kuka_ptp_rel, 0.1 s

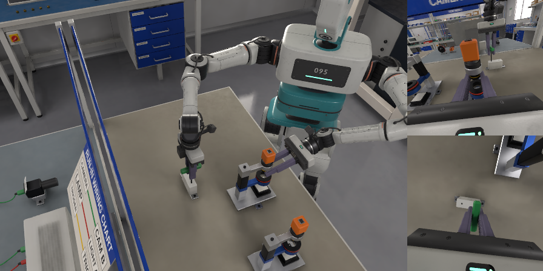R joints 96 47 -97 65 -85 89 -113, 568 -385 114, 0 0 -100, 76 64 0, 17. L joints 96 18 -125 115 -20 -46 -60, 492 -123 142, 61 -75 -27, -78 -63 0, 29. Torso joints 389. Base. Camera 1295 -134 1135, -66 -19 -73, -28 96 1

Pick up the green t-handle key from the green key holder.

R: PTP_REL {A1 2.77, A2 -0.99, A3 -0.56, A4 -1.05, A5 1.41, A6 2.42, A7 -4.68}
R: GRIP(0.1)
L: GRIP(0.2)
